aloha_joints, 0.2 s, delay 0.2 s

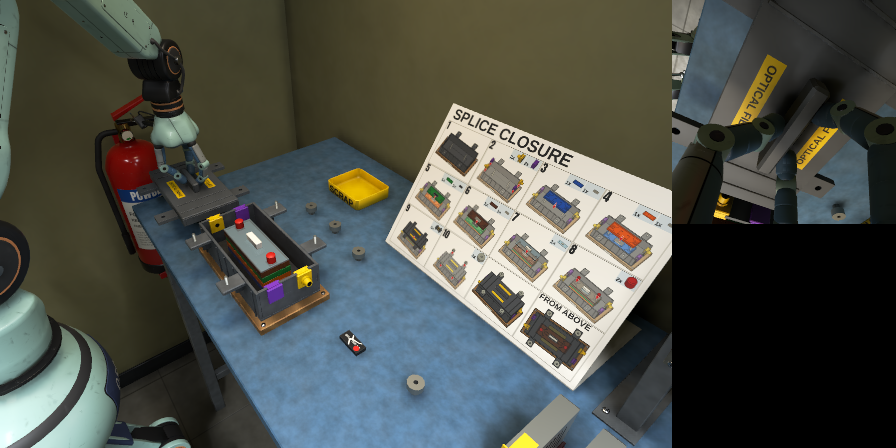R joints -38 17 112 -8 44 44, 332 272 95, 0 0 -100, 100 -1 0, 29, tips 0 -8 146, 25 17 147, -25 17 146. Torso joints 259. Base. Camera 121 -600 581, 46 66 -60, 81 -59 -2
[-0.670, 0.296, 1.962, -0.131, 0.769, 0.773, 0.21, 0.000, -0.008, 0.146, 0.025, 0.017, 0.147, -0.025, 0.017, 0.146, 0.259, 0.000, 0.000, 0.000]

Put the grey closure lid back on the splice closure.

[-0.601, 0.132, 1.954, -0.103, 0.935, 0.671, 0.20, 0.000, 0.007, 0.139, 0.029, 0.008, 0.146, -0.029, 0.008, 0.146, 0.259, 0.000, 0.000, 0.000]
